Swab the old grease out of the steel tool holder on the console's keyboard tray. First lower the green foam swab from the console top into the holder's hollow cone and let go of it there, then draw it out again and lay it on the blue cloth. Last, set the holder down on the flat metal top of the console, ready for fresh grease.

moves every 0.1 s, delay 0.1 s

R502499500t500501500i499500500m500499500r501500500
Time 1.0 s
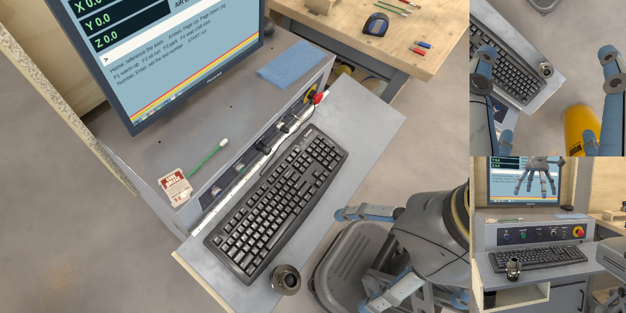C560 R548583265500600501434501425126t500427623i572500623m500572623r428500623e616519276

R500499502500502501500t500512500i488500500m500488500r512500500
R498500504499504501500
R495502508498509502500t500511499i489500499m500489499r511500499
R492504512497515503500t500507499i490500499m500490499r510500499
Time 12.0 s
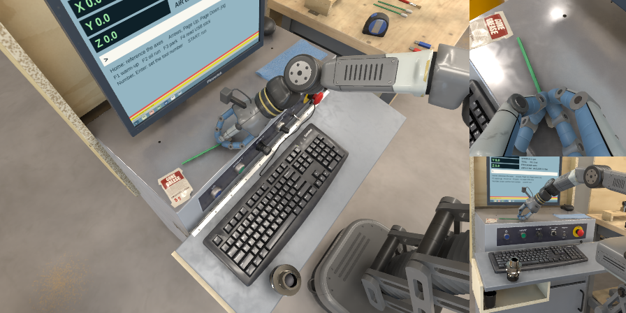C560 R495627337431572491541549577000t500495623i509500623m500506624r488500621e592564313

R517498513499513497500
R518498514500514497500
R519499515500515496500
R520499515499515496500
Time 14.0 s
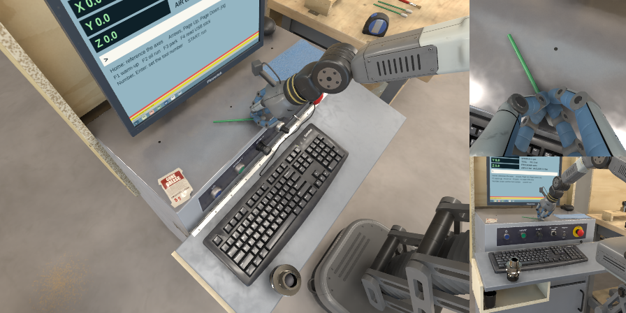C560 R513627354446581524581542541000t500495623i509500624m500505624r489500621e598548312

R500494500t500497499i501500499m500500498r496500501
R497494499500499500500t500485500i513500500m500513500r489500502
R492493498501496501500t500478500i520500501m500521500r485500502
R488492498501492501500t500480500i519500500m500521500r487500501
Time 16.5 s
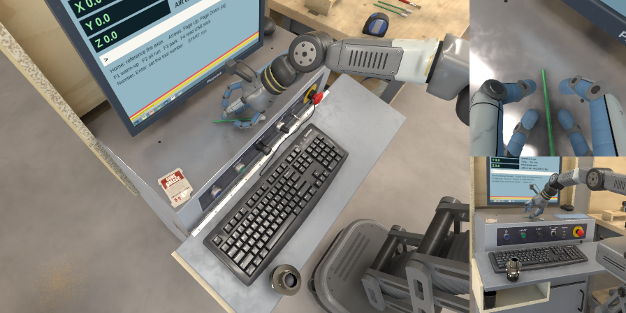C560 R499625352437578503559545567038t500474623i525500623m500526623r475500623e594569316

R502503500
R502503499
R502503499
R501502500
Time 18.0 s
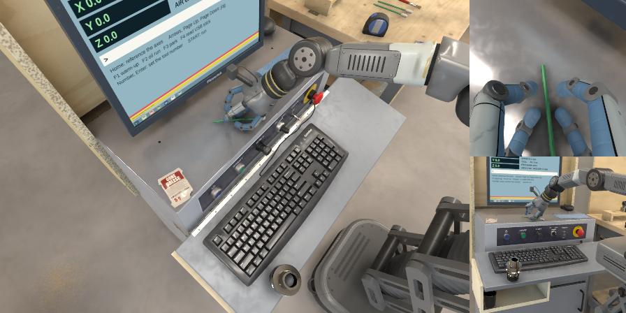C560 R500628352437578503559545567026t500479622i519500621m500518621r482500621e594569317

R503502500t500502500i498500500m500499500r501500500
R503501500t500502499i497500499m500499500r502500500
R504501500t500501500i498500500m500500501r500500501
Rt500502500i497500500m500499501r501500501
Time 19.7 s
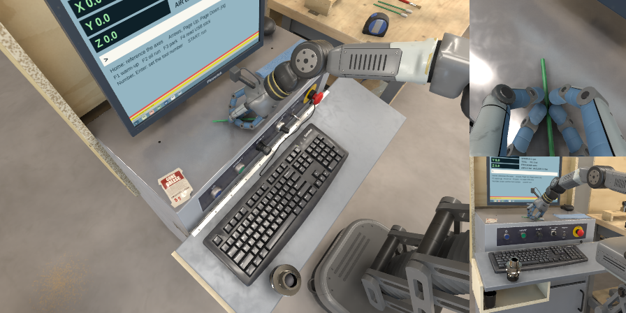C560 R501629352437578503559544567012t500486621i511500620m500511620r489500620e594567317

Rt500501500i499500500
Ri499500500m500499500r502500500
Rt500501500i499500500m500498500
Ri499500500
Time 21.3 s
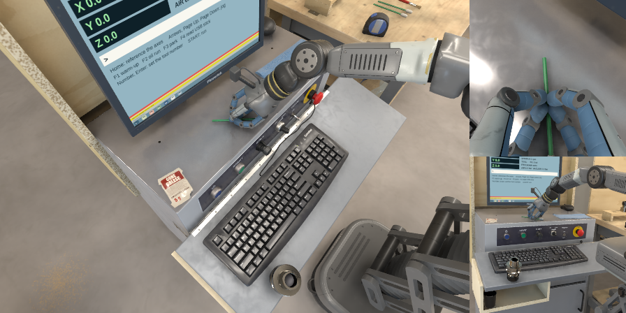C560 R501629352437578503559545567006t500490621i508500620m500509621r491500621e594567317

Rt500501499i498500499
Rt500502499i498500499m500496498r504500498
R502498500m500495498
R502496500i498500499
R502493500
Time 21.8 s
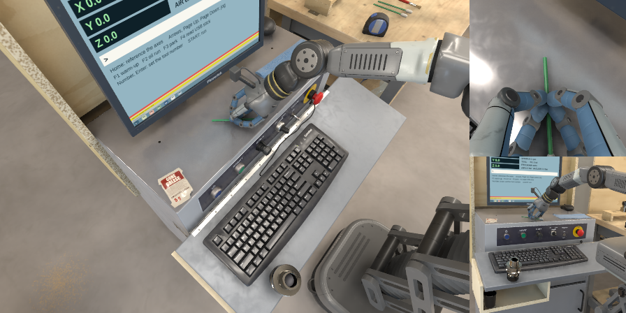C560 R501629352437578503559545567005t500491621i507500620m500509621r492500621e594566317

R503489499t500501500m500496498
R505483499t500499500i501500500m500498499r501500499
R506480500
R505482500t500501499i498500499m500496498r504500498
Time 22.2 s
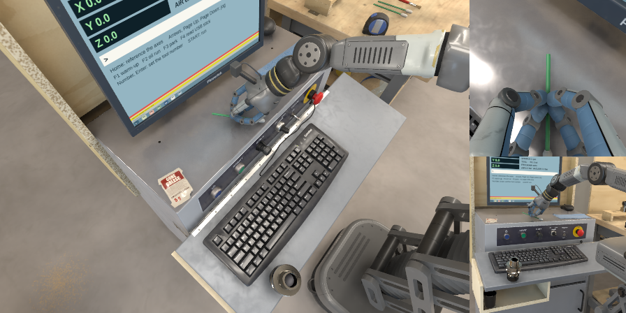C560 R502625352437578503559545567005t500490621i507500621m500509621r492500621e595563316

R504487500i497500499
R503493500t500502500
R502496500
hold
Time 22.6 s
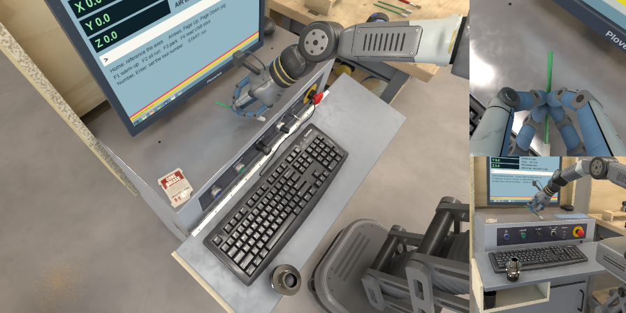C560 R503620352437578503559545567005t500491621i507500621m500509621r491500621e596558316

hold
Rt500499500i501500500m500498499r502500499
hold
hold
Rt500502499i497500499m500496498r504500498
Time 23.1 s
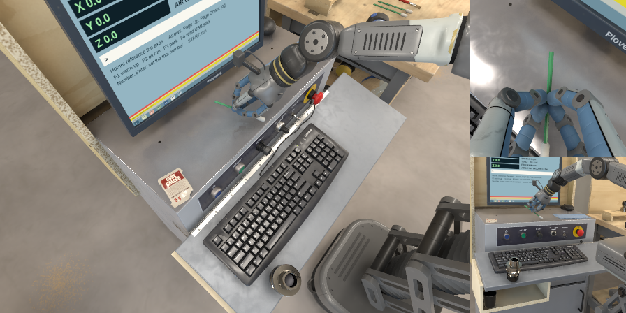C560 R503619352437578503559545567006t500490621i508500621m500509622r491500621e596558316

hold
hold
hold
Rt500501500i499500499m500497498r503500499
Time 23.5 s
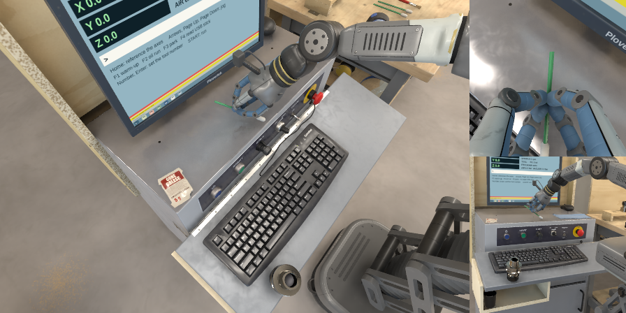C560 R503619352437578503559545567005t500491621i507500621m500509622r492500621e596558316

Rt500499500i501500500m500498499r501500499
hold
Rt500501499i497500499m500496498r504500498
hold
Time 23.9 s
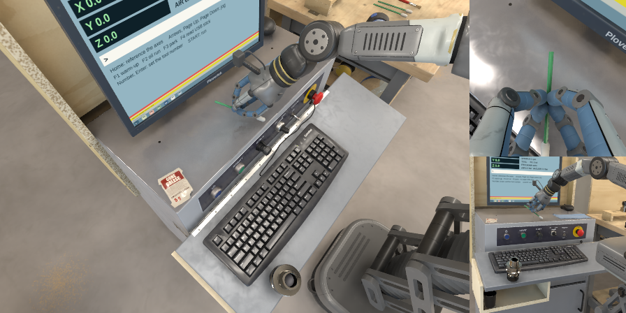C560 R503619352437578503559545567006t500490621i508500621m500509621r491500621e596558316

hold
hold
hold
hold
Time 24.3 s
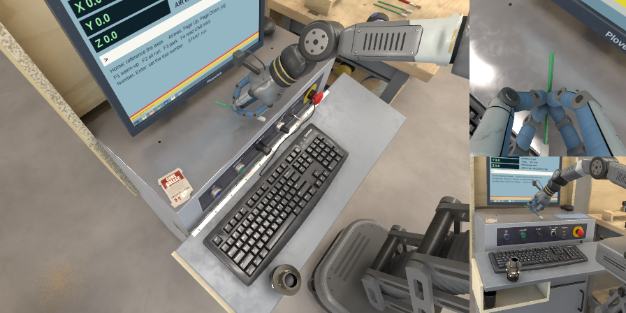C560 R503619352437578503559545567005t500490621i507500621m500509621r492500621e596558316

hold
hold
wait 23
R502499504500504500500
R503499509500509499500
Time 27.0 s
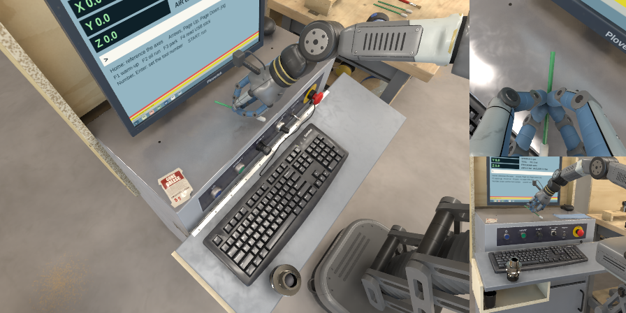C560 R503620353438578505560544566005t500490621i507500621m500509621r492500621e596558316

R504499511500510498500
R504499510500510498500
R503499507
R502498502500502499500
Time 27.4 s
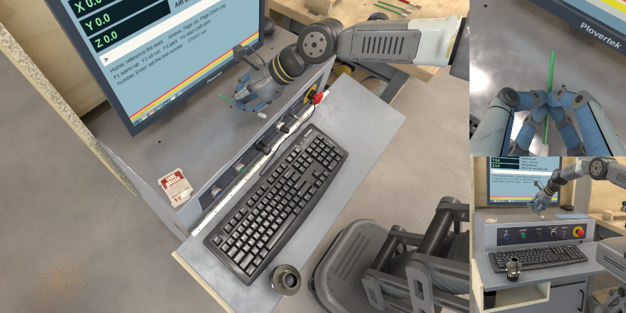C560 R504620357440579512569543558005t500490621i507500621m500509621r492500621e596559316

hold
hold
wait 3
R501500500
R501502500
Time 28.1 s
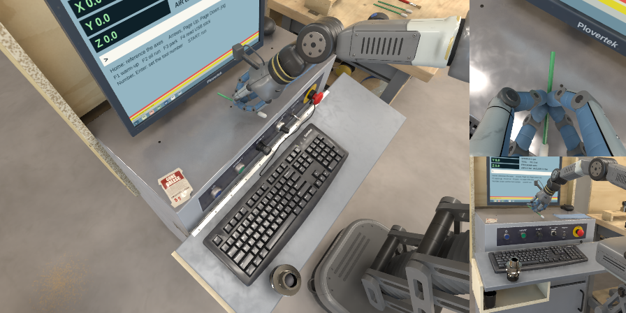C560 R504620357441580513570542558005t500490621i507500621m500509621r492500621e595559316

R502504500
R502504500
R502504500
R502504500
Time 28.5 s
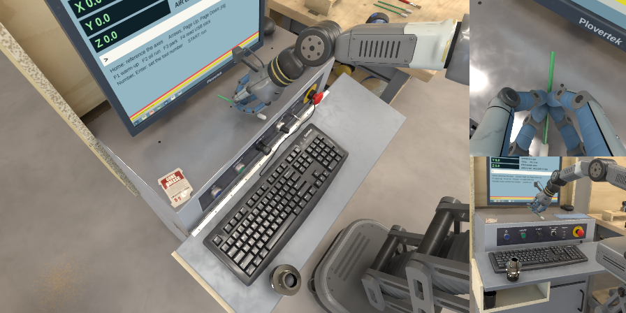C560 R504622357441580513570542558005t500490621i507500621m500509621r492500621e595560316

R502504500
R502504500
R501504500
R501504500
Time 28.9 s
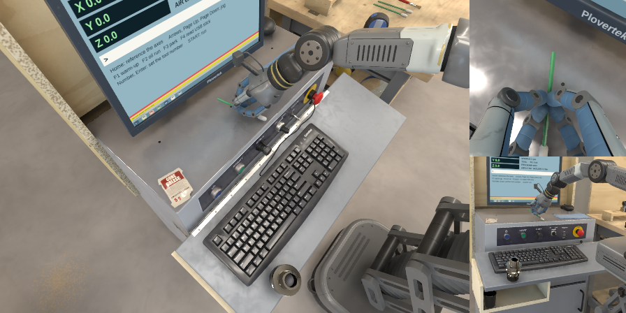C560 R504624357441580513570542558005t500490621i507500621m500509622r492500621e595562316

R502504500
R502503500
R502503500
R501503500
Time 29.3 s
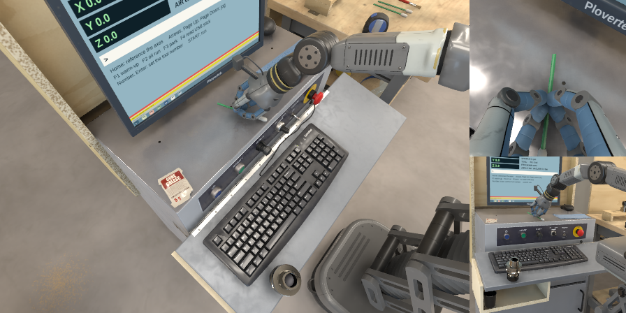C560 R504626357441580513570542558005t500490621i507500621m500509622r492500621e595563316

R501503500
R502503500m500495498
R502503500t500500501i501500500m500498499r501500500
R502503500
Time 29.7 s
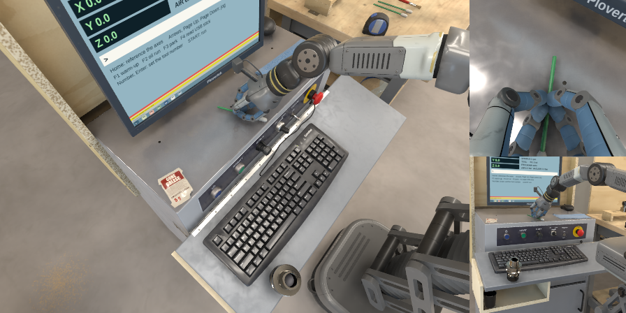C560 R504628357441580513570542558005t500490621i507500621m500509622r492500621e594564316

R502498500
Rt500502499i497500498m500496498r503500498
hold
hold
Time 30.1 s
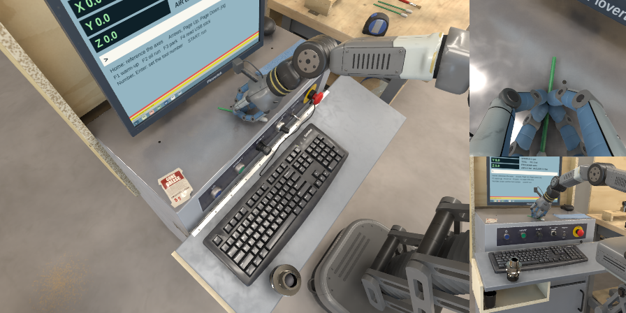C560 R504628357441580513570542558005t500491622i507500621m500509622r492500621e594564316

Ri498500499
hold
Rt500499500i500500501m500498499r501500499
R502498500
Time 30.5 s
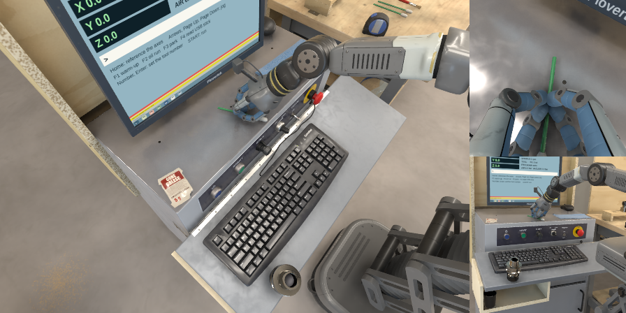C560 R504628357441580513570542558005t500491621i507500620m500509622r492500621e594564316

R502497500r501500500
Rt500499500i502500500m500500499r499500500
R501497500t500496501i506500501m500504501r495500501
Rt500494502i508500502m500506502r493500502
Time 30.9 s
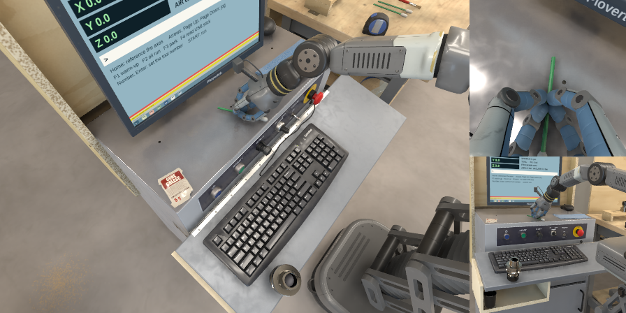C560 R504628357441580513570542558007t500489622i508500621m500510622r491500621e594564316

Ri507500502m500506502r493500502
R502499499t500497501m500504501
Rt500495500i506500500m500506500r494500500
R502497500t500496500
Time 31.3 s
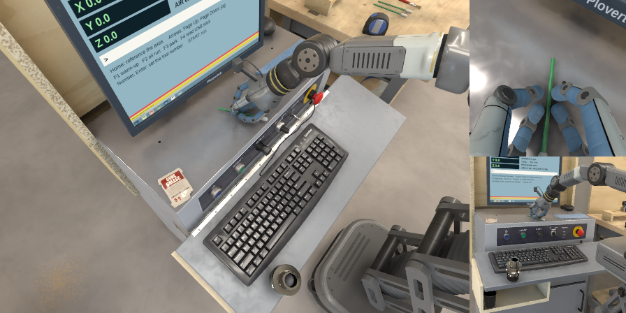C560 R504628357441580513570542558018t500484623i515500623m500515623r485500623e594564316

R502495500t500495500i505500500m500506500r495500500
R502494500t500495500i505500500m500506500r495500500
R502493500t500495500i506500500m500506500r494500500
R502493500t500495500i506500500m500506500r494500500
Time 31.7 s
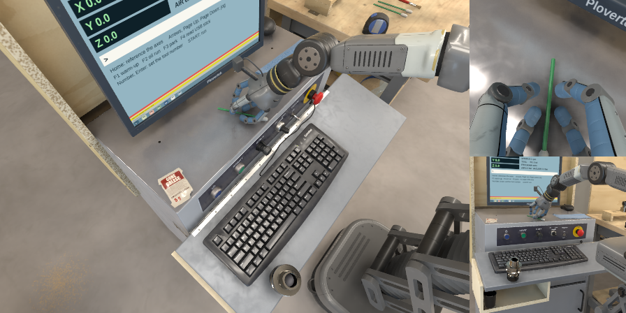C560 R504627357441580513570542558029t500479623i520500623m500521623r480500623e595563316

R501494500t500496500
hold
R502498500
Ri501500500
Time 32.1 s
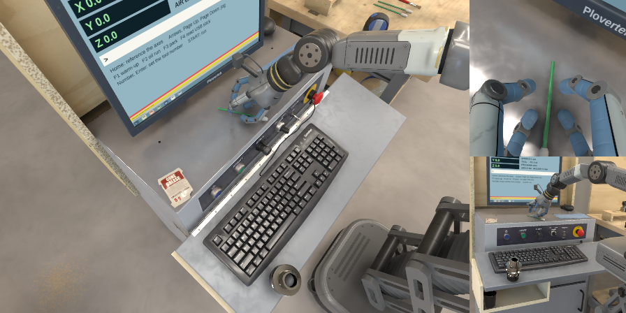C560 R504625357441580513570542558040t500473623i526500623m500526623r474500623e595562316

hold
R501499500t500502500i499500500m500499500r501500500
R500500500t500501500i499500500
R499500501
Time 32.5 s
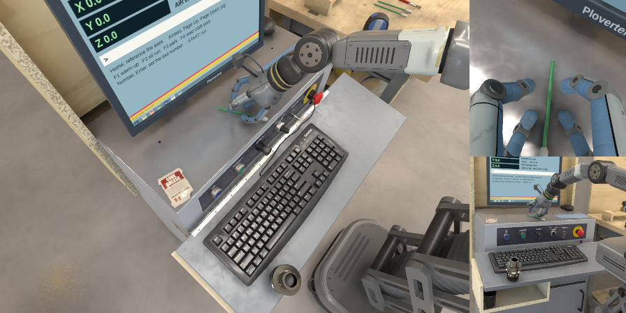C560 R504625357441580513570542558040t500473623i526500623m500527623r474500623e595562316

R498500501
R498501501
R498501501
R498501501
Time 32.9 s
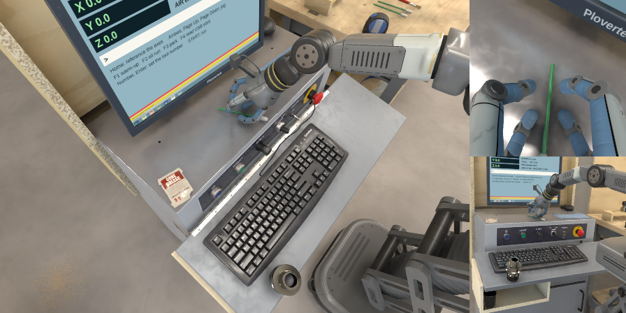C560 R502626358441580513570542558038t500474623i526500623m500526623r475500623e594567316

R499502500
R501503500
R502503500
R502498500r499500501
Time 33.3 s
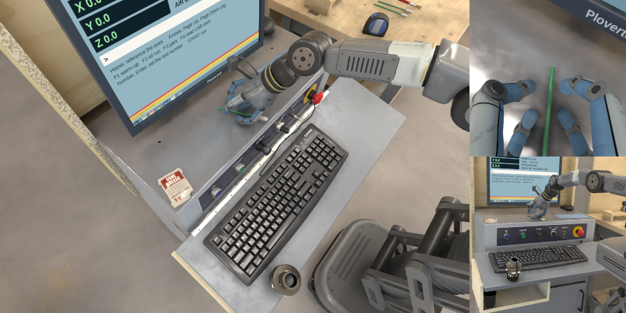C560 R501627358441580513570542558037t500474623i526500623m500525623r475500623e593572317

Rm500502501
Rr498500501
hold
hold
hold
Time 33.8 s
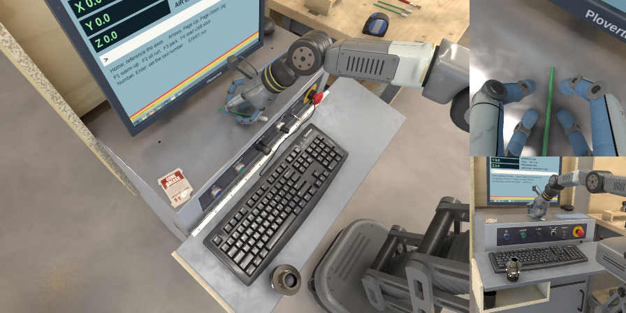C560 R501627358441580513570542558038t500474623i526500623m500525623r475500623e593572317

R503500500t500502500i498500500m500498500r502500500
R505502499500501501500t500505498i493500498m500493498r507500498
R505503499t500506498i492500497m500492497r508500497
R504502499i494500498m500495498r505500498
R503501500t500503499i496500499m500497499r504500499
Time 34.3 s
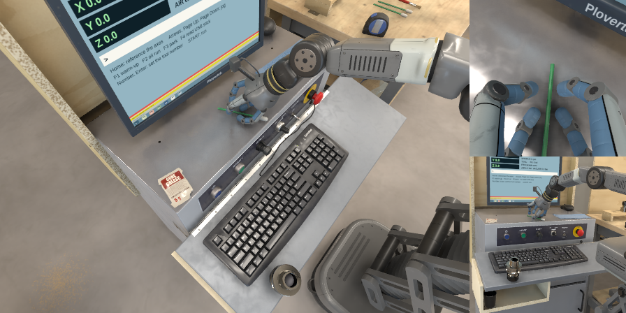C560 R502628358441579513570543557026t500479622i520500621m500519621r481500621e594567316

R503500500t500501500i499500500r501500500
R504500500t500502500i498500500m500499500r502500500
Rt500501500i499500500r500500501
R503500499t500502500i498500500m500499501r501500500
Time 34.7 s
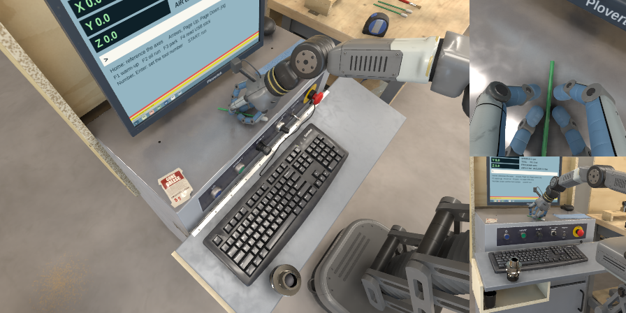C560 R503628358441579513570543557022t500481621i518500621m500516620r484500620e594566316

R503501499t500502500i498500500r501500500
Rm500499501r501500500
R502500500t500502499i498500499m500499500r501500500
Ri498500499r501500500
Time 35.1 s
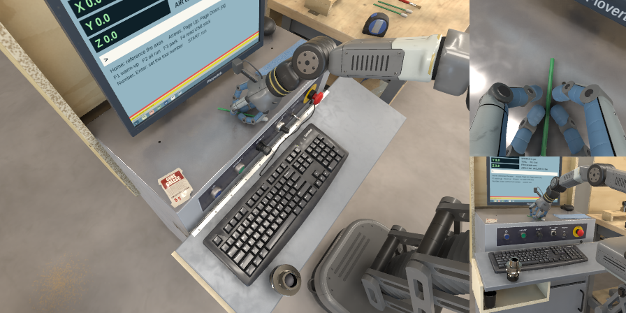C560 R503629357441579513570543557017t500483621i515500621m500513620r487500620e594565316

Rt500502500
Ri498500500
Rm500500501
Rt500501500r501500501
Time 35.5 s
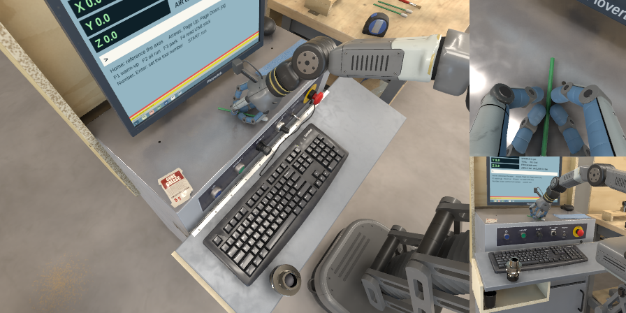C560 R503629357441580513570543557014t500485621i514500620m500512620r488500620e594565316

Ri499500500m500499501
Rt500501500i498500500r502500500
Rt500501500m500499500
Rt500501500m500499500
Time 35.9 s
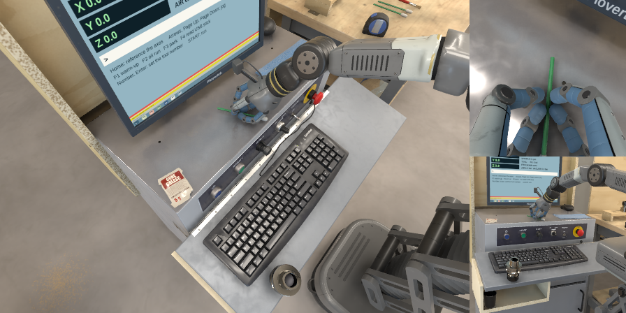C560 R503629357441580513570543557012t500486621i512500620m500511620r489500620e594565316

Rt500502500i499500500m500499500r502500500
Ri499500500
Ri499500500m500499500
Rt500501500i498500500m500498500r502500500
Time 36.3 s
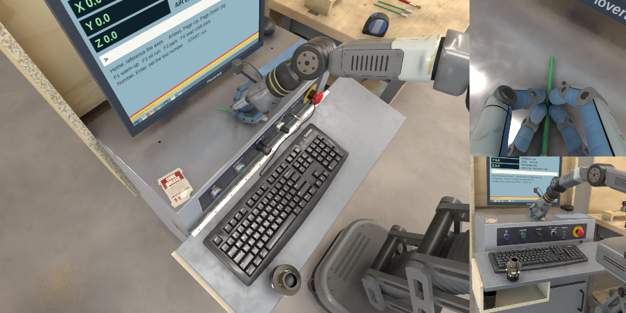C560 R503629357441580513570543557010t500488621i511500620m500511620r490500620e594565316

Rt500501500
Rt500501500
Rt500502499i498500499m500497499r503500499
hold
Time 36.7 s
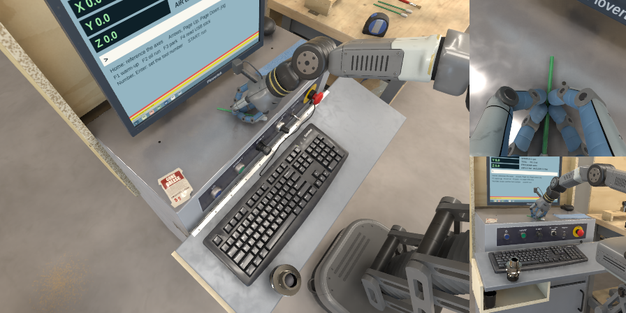C560 R503629357441580513570543557008t500489621i509500620m500510621r490500621e594565316

Rt500501500
Ri499500500
hold
Rt500501500r503500499
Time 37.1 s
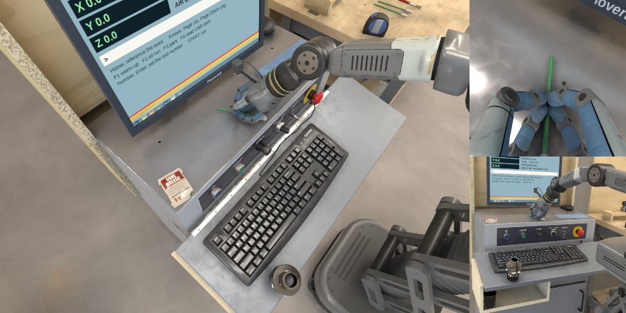C560 R503629357441580513570543557006t500490621i508500620m500510621r491500621e594565316

R502497500i499500500m500497499
R502496500
R502492500r503500499
R503489499i499500500m500497499r503500499
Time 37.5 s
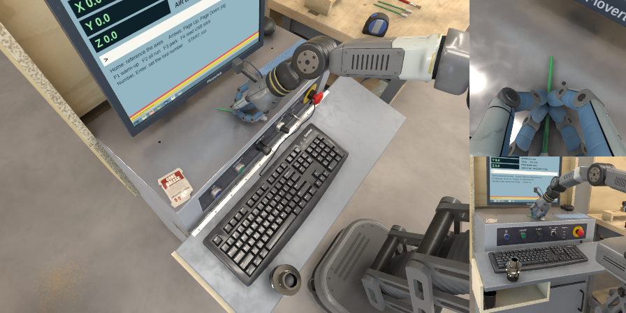C560 R503628357441580513570543557006t500491621i508500620m500510621r491500621e594564316

R504484499
R505480499
R505482500
R505487500
